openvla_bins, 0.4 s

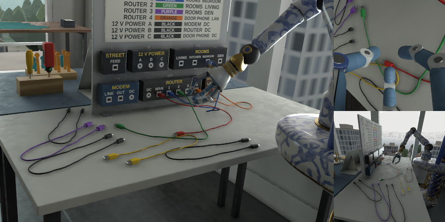R 102 -53 1410, -78 61 14, 62 72 32, 30, tips 0 -23 146, 20 11 147, -20 12 147. Base. Camera 1315, 7 -95 -32

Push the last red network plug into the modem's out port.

103 169 101 136 68 103 53 128 128 128 128 128 128 128 128 128 128 128 128
